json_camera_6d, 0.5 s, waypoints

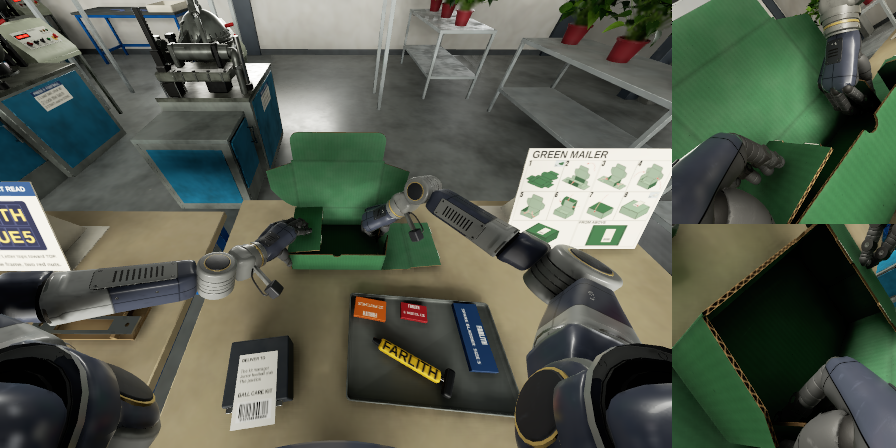R 126 37 726, 14 46 88, -99 9 11, 0, tips 15 36 125, 20 48 125, 4 48 123, -12 50 120, -27 48 108. L -106 62 624, 25 27 93, -48 87 -13, 93, tips 16 6 125, 20 -102 126, 4 -102 125, -13 -99 122, -28 -99 105. Base. Head 0 50. Camera 1377, 0 -64 -77
{"right": {"position": [0.126, 0.037, 0.726], "rotation": [0.028, 0.883, -0.469, -0.990, 0.091, 0.112], "gripper": 0.000, "thumb": [0.015, 0.036, 0.125], "index": [0.020, 0.048, 0.125], "middle": [0.004, 0.048, 0.123], "ring": [-0.012, 0.050, 0.120], "little": [-0.027, 0.048, 0.108]}, "left": {"position": [-0.106, 0.062, 0.624], "rotation": [0.839, 0.418, -0.347, -0.484, 0.866, -0.127], "gripper": 0.093, "thumb": [0.016, 0.006, 0.125], "index": [0.020, -0.102, 0.126], "middle": [0.004, -0.102, 0.125], "ring": [-0.013, -0.099, 0.122], "little": [-0.028, -0.099, 0.105]}, "base": [0.000, 0.000, 0.000], "head": [0.001, 0.872]}

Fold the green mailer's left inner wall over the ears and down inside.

{"right": {"position": [0.131, 0.046, 0.736], "rotation": [0.029, 0.878, -0.478, -0.988, 0.098, 0.120], "gripper": 0.000, "thumb": [0.019, 0.071, 0.109], "index": [0.019, 0.030, 0.117], "middle": [0.004, 0.045, 0.121], "ring": [-0.012, 0.051, 0.120], "little": [-0.026, 0.047, 0.108]}, "left": {"position": [-0.119, 0.063, 0.624], "rotation": [0.518, 0.650, -0.555, -0.759, 0.649, 0.053], "gripper": 0.092, "thumb": [0.015, 0.009, 0.124], "index": [0.021, -0.097, 0.125], "middle": [0.004, -0.097, 0.125], "ring": [-0.013, -0.097, 0.122], "little": [-0.028, -0.097, 0.106]}, "base": [0.000, 0.000, 0.001], "head": [0.002, 0.871]}
